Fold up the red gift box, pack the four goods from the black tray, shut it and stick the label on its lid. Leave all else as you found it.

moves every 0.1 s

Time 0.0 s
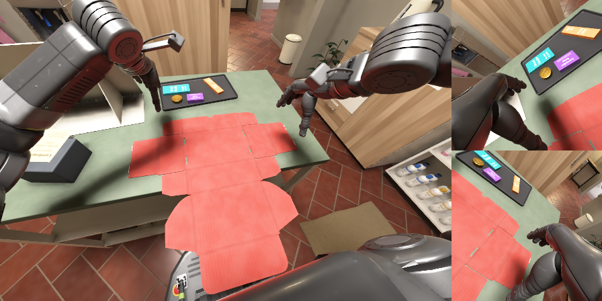C555 R552572331500600500471500596096t515488623i521606624m504606625r487607622l472604602e617498261 L454576354500600500528500404096t515512623i521394624m504394625r487393622l472396602e406558280 E483545

R499499499 L499499499
Lm500502500
Li498500500m500519499r500511501l500502501
Li496500500m500544485r500542494l502524507
Li495500500m501556462r502564467l506554496
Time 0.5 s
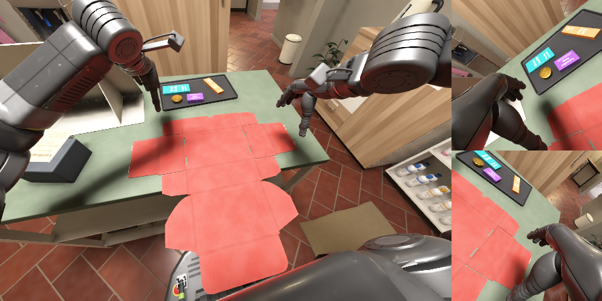C555 R552572331500600500471500596096t515488623i521606624m504606625r487607622l472604602e617498261 L454576354500600500528500404087t515512623i518395624m504426618r487421621l473409608e406558281 E483545

Lm502543456r503552448l507562468
Li498500500m502519468r502525453l504539454
Lr501504475l502513465
Lm501501494l501500485
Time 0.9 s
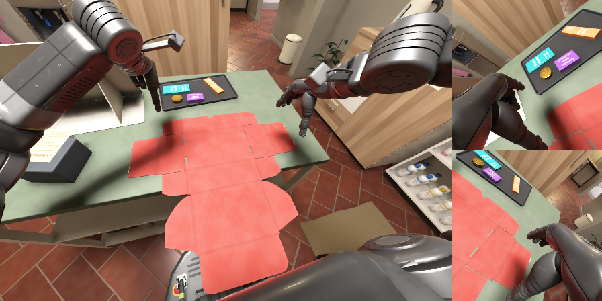C555 R552572331500600500471500596096t515488623i521606624m504606625r487607622l472604602e617498261 L454576354500600500528500404072t515512623i516395624m506456579r490460568l478461565e406558281 E483545

Lm500500495r500500498l501500497
Rm500498500 Lr500500498l501500498
Ri498500500m500481499r500489501l500498501 Ll500500498
Ri496500500m500456485r500458494l502476507
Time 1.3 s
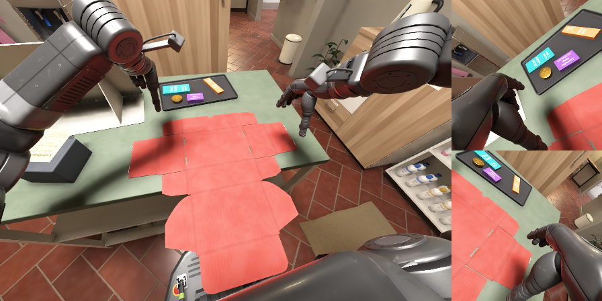C555 R552572331500600500471500596096t515488623i521606624m504602625r487605622l472604602e617498261 L454576354500600500528500404072t515512623i516395624m506456574r490460566l479461562e406558281 E483545

Ri495500500m502444462r502436467l506446496 Ll500500498
Rm502457456r503448447l507438468
Ri498500500m502481468r502477454l504461454
Rr501496475l502488462
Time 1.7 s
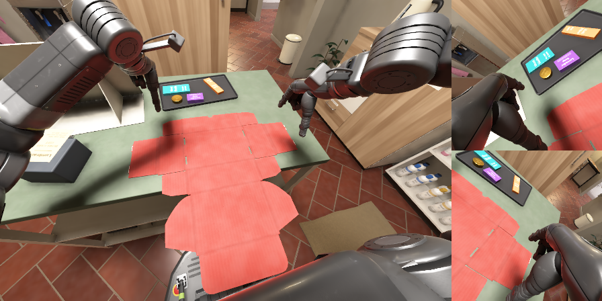C555 R552572331500600500471500596071t515488623i516604624m506544580r490541571l478538570e617498261 L454576354500600500528500404072t515512623i516395624m506456574r490460566l479461560e406558281 E483545

Rm500499494r500500493
Rm500500495r500500498l501500495
Rr500500498l500500498 B498496499
B494484496
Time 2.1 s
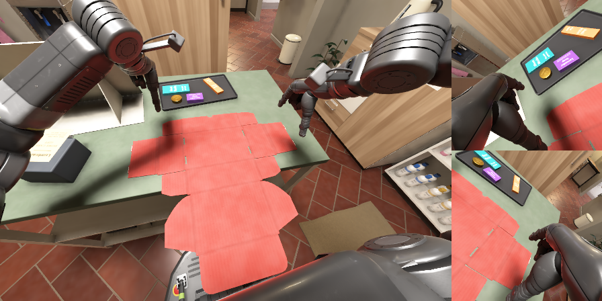C555 R552571331500600500471500596072t515488623i516605624m506544575r490540567l479539560e618497261 L454576354500600500528499404072t515512623i516395624m506456574r490460566l479461560e407558280 E483545

Rl500500499 B488470492
B482457488
B479450486
B478448486
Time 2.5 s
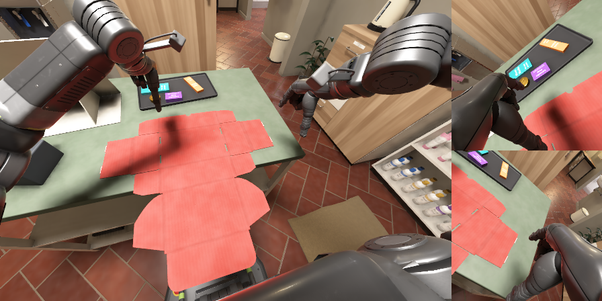C555 R552572331500600500471500596072t515488623i516605624m506544574r490540566l478539560e618498260 L454576354500600500528500404072t515512623i516395624m506456574r490460566l479461560e407558281 E483545

B480452487
B484462489
B490476493
R495498499 B496490497
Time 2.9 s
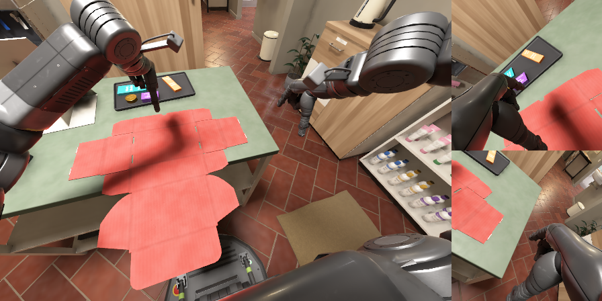C555 R550572331499600500471500596072t515488623i516605624m506544574r490540566l478539560e614497261 L452576354499600500528500404072t515512623i516395624m506456574r490460566l479461560e403558280 E483545

hold
hold
hold
hold
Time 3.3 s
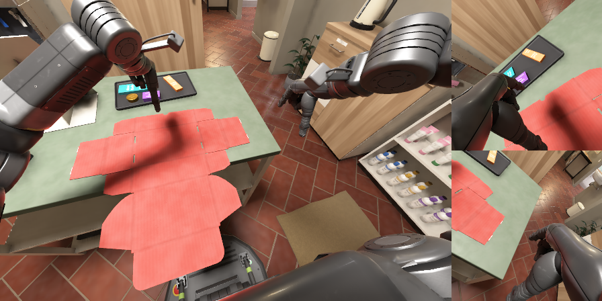C555 R552572331500600500471500596072t515488623i516605624m506544574r490540566l478539560e618497261 L454576354500600500528499404072t515512623i516395624m506456574r490460566l479461560e407558280 E483545

hold
hold
hold
hold
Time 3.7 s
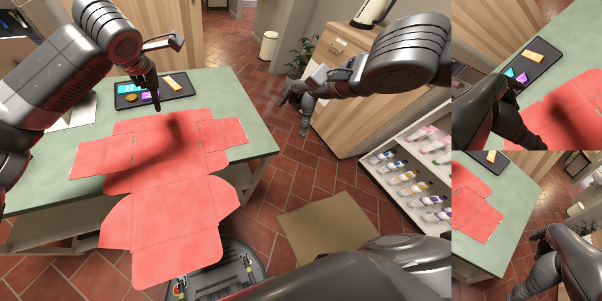C555 R552572331500600500471500596072t515488623i516605624m506544574r490540566l478539560e617498261 L454576354500600500528500404072t515512623i516395624m506456574r490460566l479461560e406558281 E483545

hold
hold
E503499
E520495
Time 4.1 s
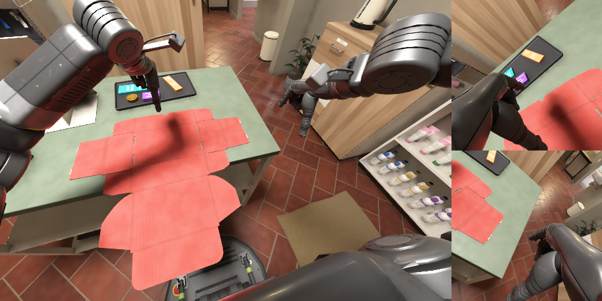C555 R552572331500600500472500596072t515488623i516605624m506544574r490540566l478539560e617498260 L454576354500600500528500404072t515512623i516395624m506456574r490460566l479461560e407558281 E484545

E544490
E564485
E564485
E544489
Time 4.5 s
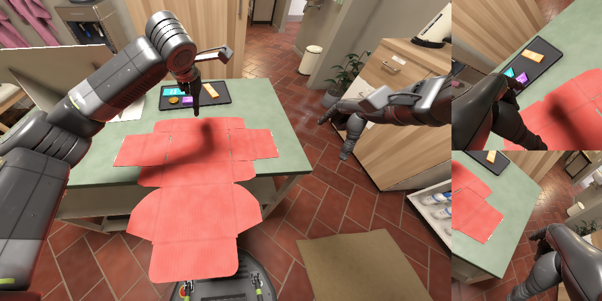C552 R571572318500600500492500600072t515488623i516605624m506544574r490540566l478539560e621498236 L480577361500600500508500400072t515512623i516395624m506456574r490460566l479461560e419559299 E496542

hold
hold
hold
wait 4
R500499499
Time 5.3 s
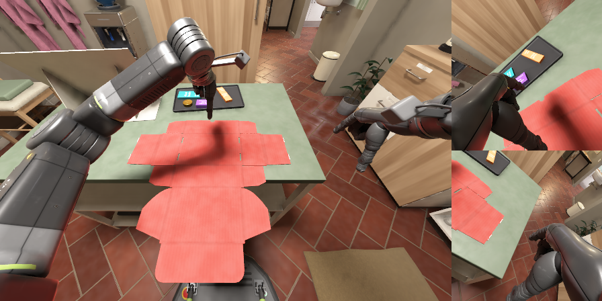C551 R578573313500600500500500600072t515488623i516605624m506544574r490540566l478539560e621499226 L490577362500600500500500400072t515512623i516395624m506456574r490460566l479461560e424559305 E500541

R503498499501501501500
R506498498501502502500
R510498498502503503500e510512491
R512498497502504503500e513517489
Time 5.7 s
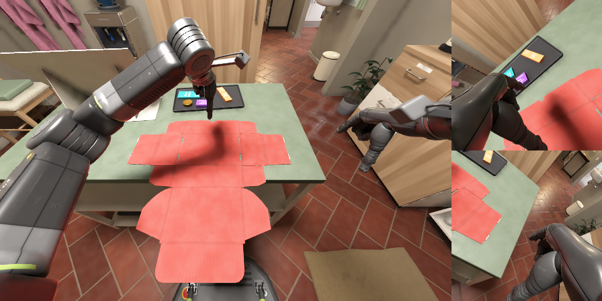C551 R580573312497600501502499600072t515488623i516605624m506544574r490540566l478539560e623502224 L490577362500600500500500400072t515512623i516395624m506456574r490460566l479461560e424559305 E500541

R514499497503505504500e515522487
R514502497503505505500e516526486
R513504498503504507500e518531487
R511506498503503507500e519535489
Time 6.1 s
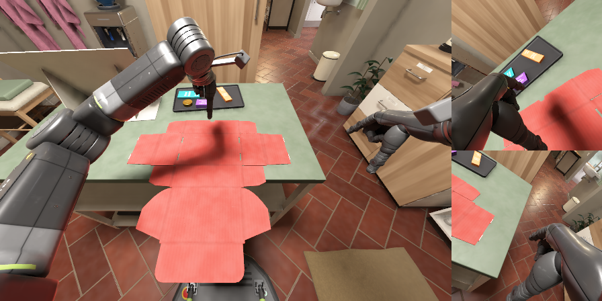C551 R586573312490599506509495600072t515488623i516605624m506544574r490540566l478539560e629512218 L490577362500600500500500400072t515512623i516395624m506456574r490460566l479461560e424559305 E500541

R507508499503502508500e519540492
R501511500502501508500e518543497
R495513503502499508500e516545504
R489513505502497507500e514546510
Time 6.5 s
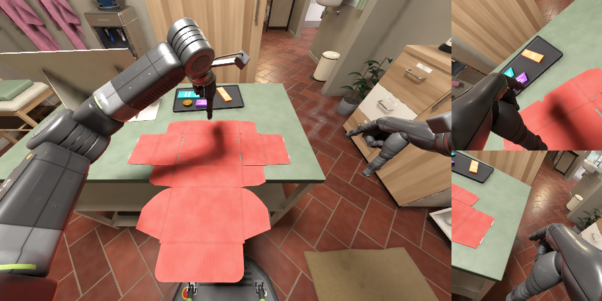C551 R587578313478597509511493599072t515488623i516605624m506544574r490540566l478539560e637529217 L490577362500600500500500400072t515512623i516395624m506456574r490460566l479461560e424559305 E500541

R482513507502495507500e512548517
R474512509501493506500e510545525
R468511510501491505500e507540531
R463509511502489503500
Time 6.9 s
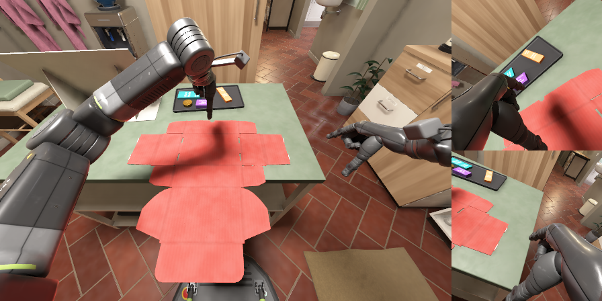C551 R577584316469595508502492600072t515488623i516605624m506544574r490540566l478539560e640547226 L490577362500600500500500400072t515512623i516395624m506456574r490460566l479461560e424559305 E500541

R458506511503488501500
R457504509503487498500e495522545
R456501507503486496500e493513545
R456498507504485494500e490503546
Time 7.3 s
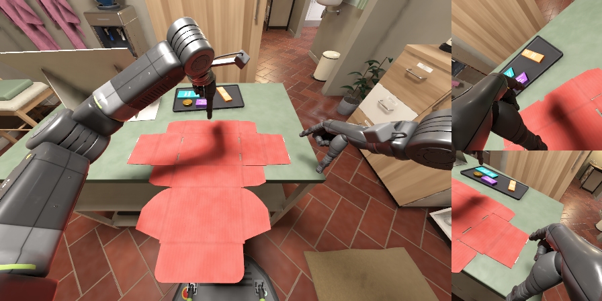C551 R563586320468594506488489599072t515488623i516605624m506544574r490540566l478539560e639556242 L490577362500600500500500400072t515512623i516395624m506456574r490460566l479461560e424559305 E500541

R458498505504486493500e487498545
R463498503504488492500e486495541
R467498501504489491500e487493537
R472497501505490491500e486489532
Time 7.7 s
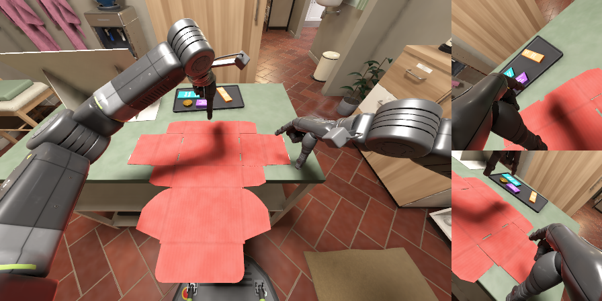C551 R546586322478597506466486593072t515488623i516605624m506544574r490540566l478539560e634555259 L490577362500600500500500400072t515512623i516395624m506456574r490460566l479461560e424559305 E500541

R476497500505491491500e487486527
R480496500504492492500e487486523
R484497499503493493500e489486518
R488498500503495494500e492491514
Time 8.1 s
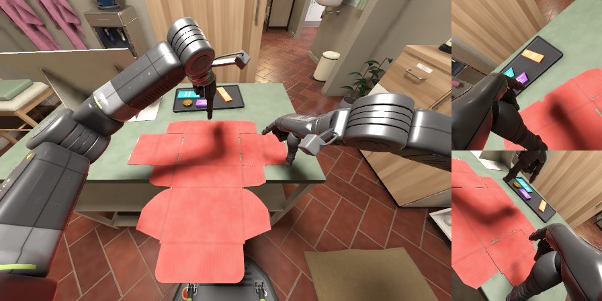C551 R538585323489599510453486587072t515488623i516605624m506544574r490540566l478539560e629549269 L490577362500600500500500400072t515512623i516395624m506456574r490460566l479461560e424559305 E500541

R492498499503497495500e494494510
R495499499e496495506
hold
R499499499
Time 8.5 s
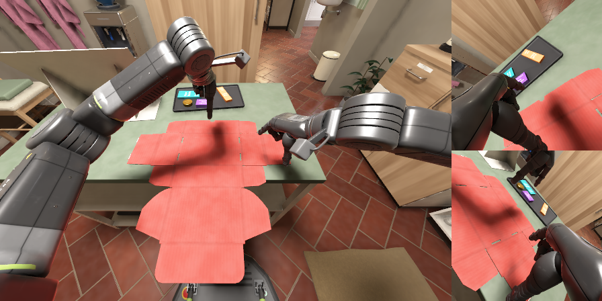C551 R536585322493599512450486586072t515488623i516605624m506544574r490540566l478539560e627547271 L490577362500600500500500400072t515512623i516395624m506456574r490460566l479461560e424559305 E500541

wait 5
R499498498
hold
hold
hold
hold
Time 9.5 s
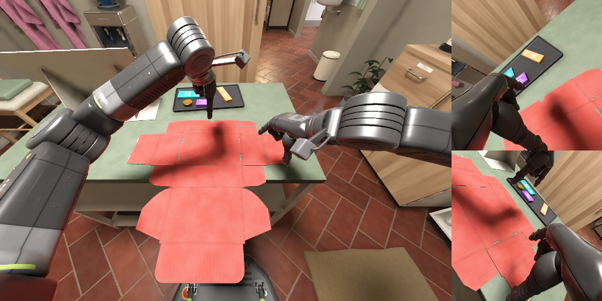C551 R536584322493599512451486586072t515488623i516605624m506544574r490540566l478539560e627547271 L490577362500600500500500400072t515512623i516395624m506456574r490460566l479461560e424559305 E500541

L496498499501501500500
L491497499502502501500e490496497
L484496499502504502500e483492495
L477495498503506503500e476489492
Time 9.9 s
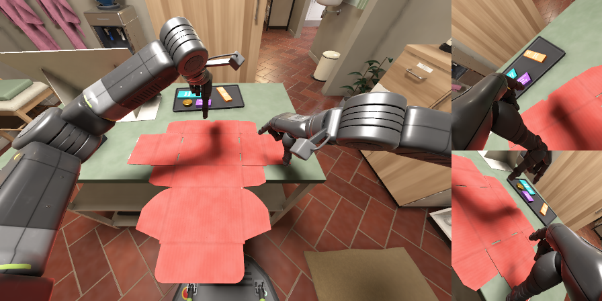C551 R536584322493599512451486586072t515488623i516605624m506544574r490540566l478539560e627547271 L486576362498600502496502400072t515512623i516395624m506456574r490460566l479461560e420557304 E500541

L471496496504508504500e469489488
L466496494504509504500e463487483
L462497491504510504500e458485478
L458499486503511504500e455484473
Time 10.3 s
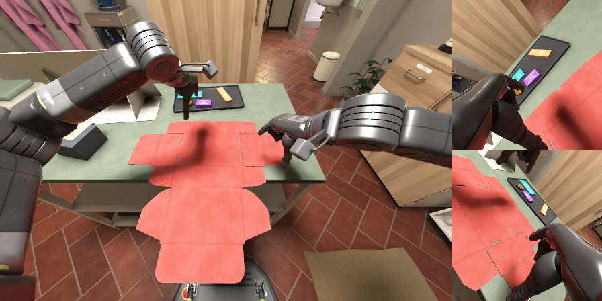C551 R536585323493599512451486586072t515488623i516605624m506544574r490540566l478539560e627547271 L474576360493599508485507401072t515512623i516395624m506456574r490460566l479461560e406553298 E500541

R499499499 L456502481502511504500e454485468
L456503477501511503500e454486462
L457505472500511502500e457488458
L460507468500511500500e460491454
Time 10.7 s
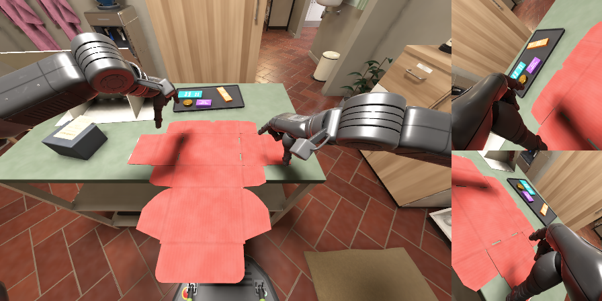C551 R536584322493599512451486586072t515488623i516605624m506544574r490540566l478539560e628547272 L455578350490599511467508406072t515512623i516394624m506456574r490460566l479461560e388547283 E500541

L464509465499510499500e462495451
L470510463499509497500e468497451
L477509463499508496500e473501453
L482508464499507494500e478503455
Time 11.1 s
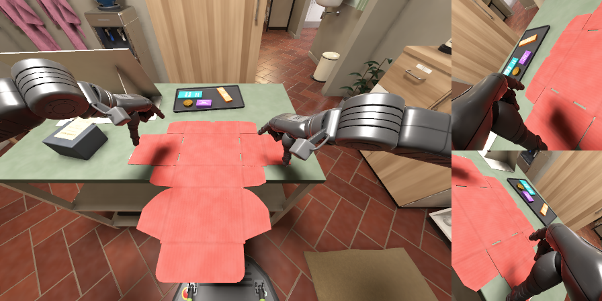C551 R536585323493599512451486586072t515488623i516605624m506544574r490540566l478539560e628547272 L444582336496599512456509411072t515512623i516394624m506456574r490460566l479461560e374546263 E500541

L487508466499506494500e482505458
L491506470500505494500e486505462
L495504476500504495500e490505470
L498503481500503495500e494505478
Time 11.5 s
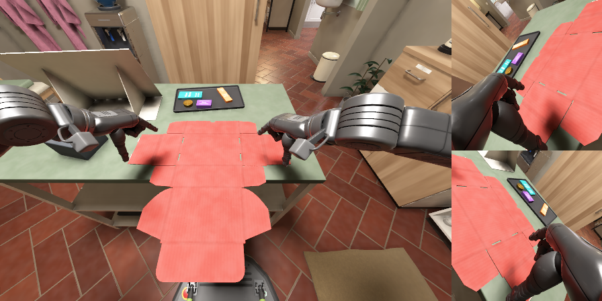C551 R536585323493599512451486586072t515488623i516605624m506544574r490540566l478539560e628547272 L441585325504599512451513414072t515512623i516394624m506456574r490460566l479461560e369548248 E500541

L499501488
L500499494
L500499497500500499500
L501499499
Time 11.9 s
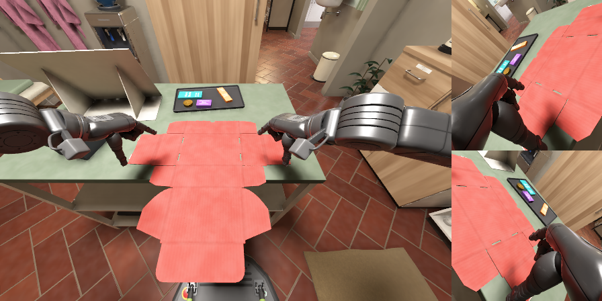C551 R536585323493599512451486586072t515488623i516605624m506544574r490540566l478539560e628547272 L441585323507599512451514414072t515512623i516394624m506456574r490460566l479461560e367549243 E500541

hold
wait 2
L500499499
L500498498
hold
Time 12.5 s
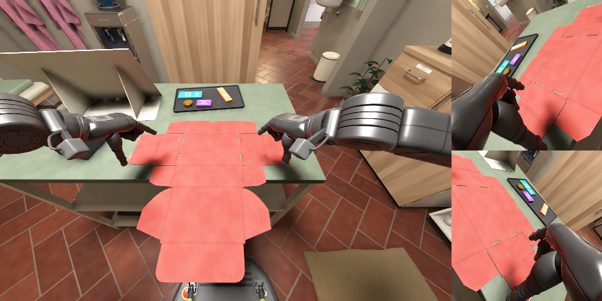C551 R536585323493599512451486586072t515488623i516605624m506544574r490540566l478539560e628547272 L441585323507599512451514414072t515512623i516394624m506456574r490460566l479461560e367549243 E500541

hold
hold
R496515510500499500500t500503501i500498501 L504515510t500497501i500502501
R492532520t500508501i499492501 L508532521t500492501i500508501
R492546520t500504501i500496501 L508546521t500496501i500504501l500499499
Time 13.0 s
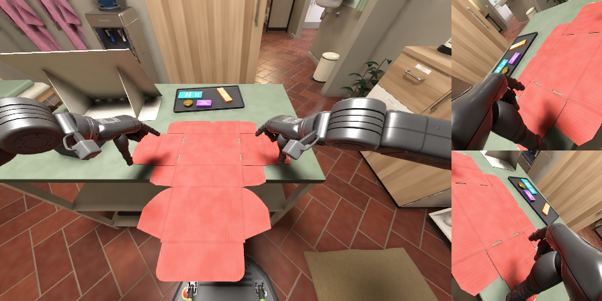C551 R535591327493599512450486585067t515491624i515602625m506544574r490540566l478539560e626550275 L442591327507599512451514414067t515509624i516398625m506456574r490460566l479461560e368549248 E500541

R496547513500500499500t500519503i500481503m500500498r500501498l501500498 L505546513t500481503i500519503m500500498r500499498l500499498
R499534504t500504500i500497500m501500500r500501500l501500500 L502533503t500496500i500503500m500501500r500499500l500500499
R500517499501500500500t500512502i500488502m500500499r500500499l500500499 L500517499t500488502i500513502m500500499r500500499
R500509498t500494498i500506498m500500501r500500501l500500501 L500509498t500506498i500494498m500500501r500500501e501498502
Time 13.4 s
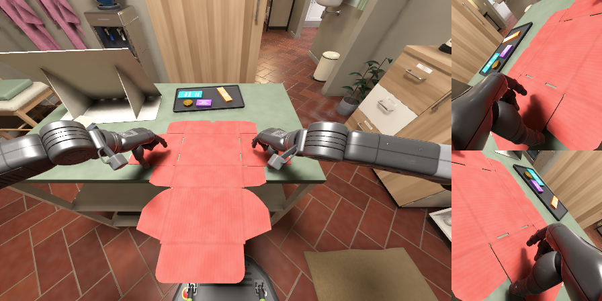C551 R534605330494599512450487585051t515502626i515592626m506544574r490541565l479539559e624557277 L443605330507599512451514414051t515498626i516408626m506457574r490460565l478461559e369552251 E500541

R500508499t500502500i500497500 L500507499500500501500t500504499r500500501e501498503
Rt500512500i500488500m500500498r500500498l500500498 L501504500
Rt500497499i500504499m500500501r500500501l500500501
Rm500500501r500500501
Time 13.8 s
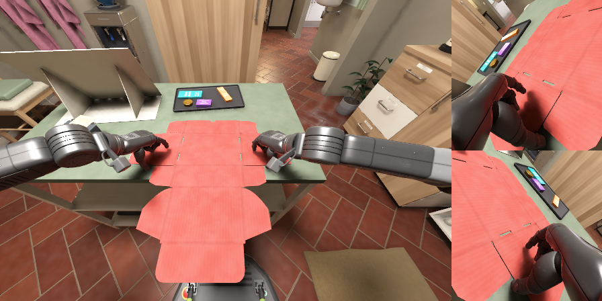C551 R533607330493599512450487585041t515508626i515584627m506544573r490540565l478539558e624558277 L443607330506599512451513414057t515502625i515404625m506456574r490460566l478461559e370551251 E500541

Rl500500501
R501499499 L500499499
Ri500501500
hold
R502500499
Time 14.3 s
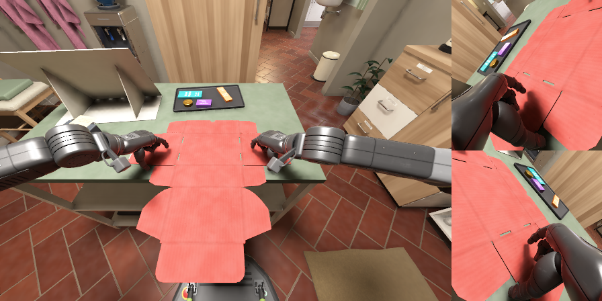C551 R534607330493599512450486585057t515498624i515596625m506544575r490540566l478539559e624558277 L443607330506599512451513414057t515502625i515404625m506456574r490460566l478461559e370552251 E500541

hold
hold
hold
R500500500 L500500499
R500502500 L500502499
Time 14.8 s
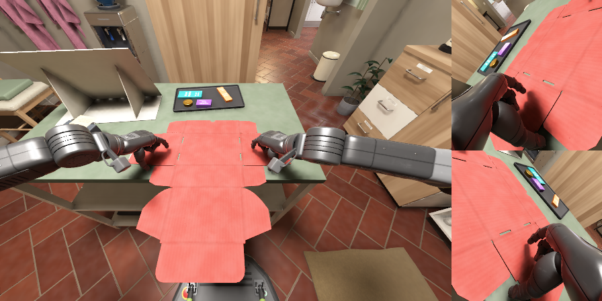C551 R534607330493599512450486585057t515498624i515596625m506544575r490540566l478539559e624558277 L443607330506599512451513414057t515502625i515404625m506456574r490460566l478461559e369552251 E500541

hold
hold
R494501505 L507501506
R490501512 L512500512
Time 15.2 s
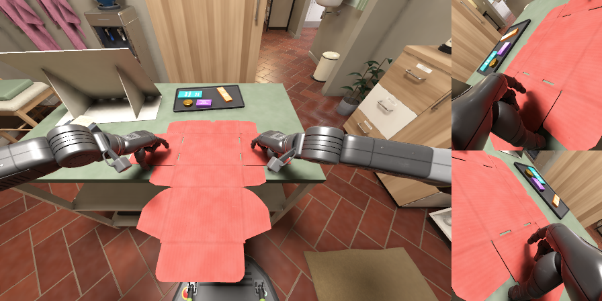C551 R533607331494599511450487585059t515496624i515596625m506544575r490540566l478539559e623558278 L444608331506599512451513414058t515503624i515404625m506456574r490460566l478461559e370552253 E500541

R495501514t500502501e494499508 L515500514t500499500
R507501512e501496499 L515500512
R516500512t499505501 L517500511t500497500
R520501513 L519500512t501496501
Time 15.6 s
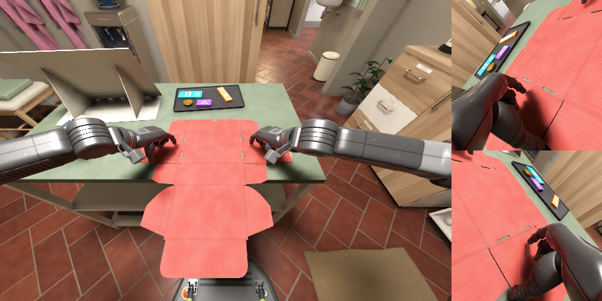C551 R534607336494599511450487585059t516496624i515596625m506544575r490540566l478539559e623557279 L450608336506599511451513414061t514506624i515404625m506456574r490460566l478461559e373551261 E500541

R521501515t498504500 L520499514t502495501
R521501515 L520500514t502495501
R519501513t497503500 L518500512t502495501
R516500511501498500500t498505500i500496500 L514499510t502497501i500505501
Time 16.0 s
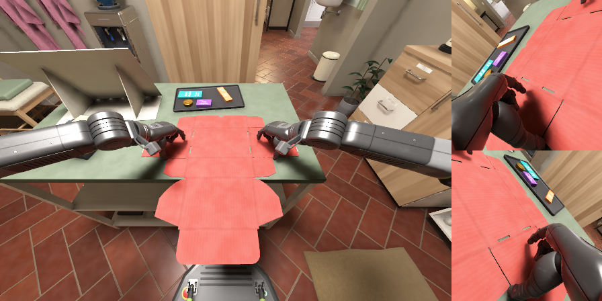C551 R541607342493599511450487585057t517498624i515596625m506544575r490540566l478539559e625557276 L457608341506599511451513414059t514504624i516404625m506456574r490460566l478461559e378551270 E500541

R513496511501492500500t498501500i500491495 L506494510501506500500t501498500i499511493
R509490513501486500500i500487488 L500489512501513500500t501499500i500513488
R505489517501483500500i501487483 L496489517501517500500i501512483e503490504
R502492519500482500500i501489487 L497492520500518499500t500499500i501508490e507492509
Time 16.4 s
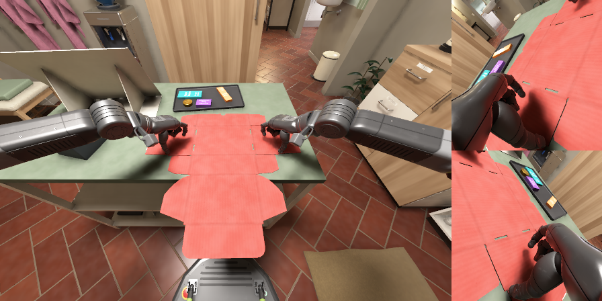C551 R545605347492599510437487576048t515499624i516581614m506544575r490540566l478539559e625554275 L458605346507599510438513422050t515502624i516419614m506456574r490460566l478461559e380549273 E500541

R501496522500482500500t500513501i500496503m500500499r500500499 L498496522500518500500t500486501i500504502m500500499r500500499
R501497524500482500500t500503500i499502501r500500499 L499497523500518500500t500497500i500499499m500500501r500500501
R501500523500482500500t500504498i500499498r500499500 L499500522500518500500t500496499i500502497m500500501r500500501
R501500522501482500500t501503492i501500494r500500501 L499500523500519500500t500497493i500501495r500500501
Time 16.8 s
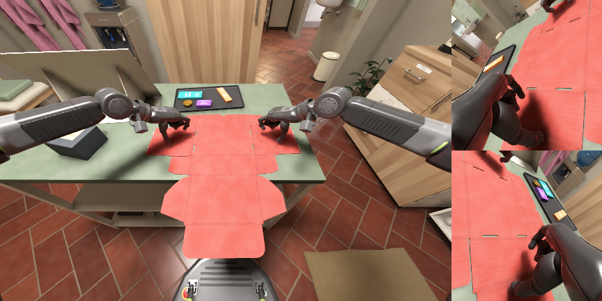C551 R545605357490599507420488558041t515505624i515578611m506544574r490540566l478539559e620556281 L458605356510599508421512439042t515497624i516422610m506457575r490460566l478461559e384550279 E500541

R500501522501481500500t502512483i501498497m500500501 L500501523501519500500t501488485i500502498
R500501522500481500500t501512484i500499499 L501501522501518500500t501487483m500500499
R500502523500482500500t500510497i501492497m500500499r500500498l501500499 L500502522500518500500t500487493i501507498r500500499
R500502522501482499500t499497500i500499499m500499500r500500499l501500500e468504526 L500502522500518501500t500487502i502514495m500500497r500500497l501499498
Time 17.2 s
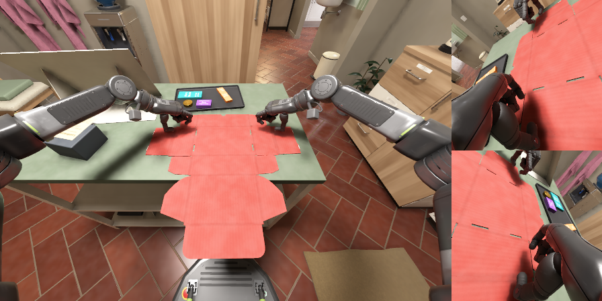C551 R545605366488599504408487536026t516518609i516574607m506544574r490540566l478539559e611560290 L458605365512599505409513461026t516482609i516425607m506456574r490460566l478461559e393556287 E500541

R499503522501482499500t500500497i500501500m500499500 L500503523500518501500t500501498i500499500m500500501r500500499l501500500
R499502522501482499500t500499494m500500501r500500501l500500501 L501503522501518501500m500500501r500500501
R499504519500484500500 L501504519500516500500
R500506517500486500500t500501499i500498500 L500505516500515500500t500502499i500498501r500500501l500500501
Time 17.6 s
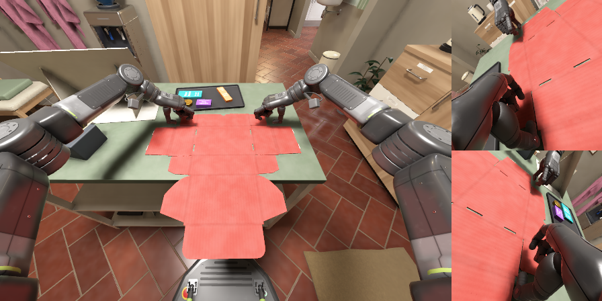C551 R545607374488599502402488512027t516517606i516575607m506543575r490540566l479539560e595561300 L458607374512599502402512485026t516482607i516425607m506457575r490460566l479461559e408559298 E500541

R500505512500489500500i500500501 L500505512500512500500t500500499i500499500
R500502505500493499500
Ri500501500 Lt500499499
hold
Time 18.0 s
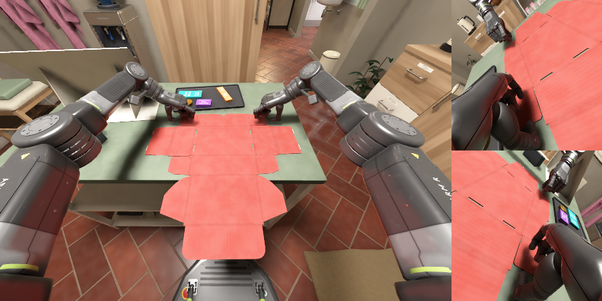C551 R545609378488599500401488501026t516518606i516575608m506543575r490540566l479539560e581560304 L458609377513599500401513496027t516482606i516424607m506456575r490460566l479461560e420559303 E500541

hold
hold
hold
hold
R499498497
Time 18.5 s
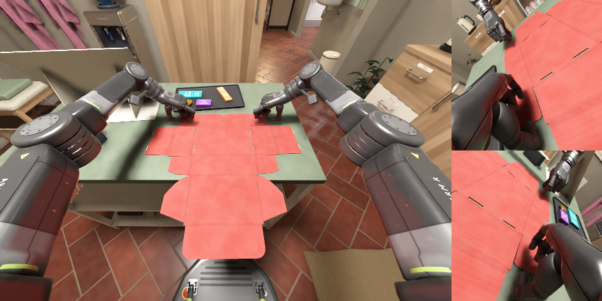C551 R545609378488599500401488502026t516518607i516575607m506543575r490540566l479539560e581560305 L458609377512599500401512496026t516481606i516424607m506456575r490460566l479461560e420559303 E500541

hold
hold
hold
R499504499 L499503499
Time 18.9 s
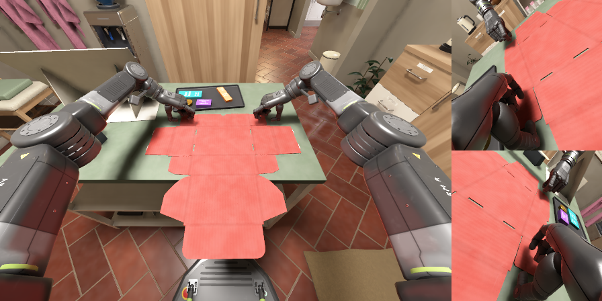C551 R545608378488599500401488502026t516518607i516575607m506543575r490540566l479539560e582560305 L458608377512599500401512495026t516481606i516424607m506456575r490460566l479461560e420559303 E500541

R498508500 L498507499
R497510500 L498511499
R497509500 L499510499
R493505499 L504506498
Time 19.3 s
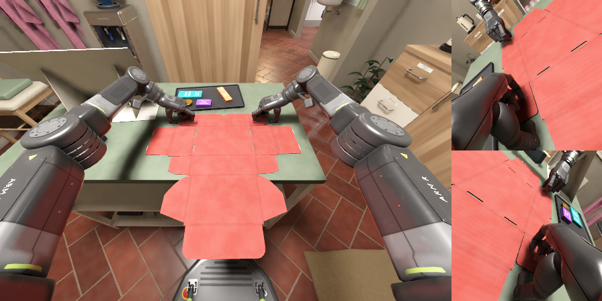C551 R544613379488599500401488502026t516518606i516575607m506543575r490540566l479539560e578562305 L457613377512599500401512495026t516481606i516424607m506456575r490460566l479461560e421561303 E500541

R490501498 L509501498
R487500497 L513500498
R488499497 L513498498
R490493497t500501500 L511492498500500500500e502494501
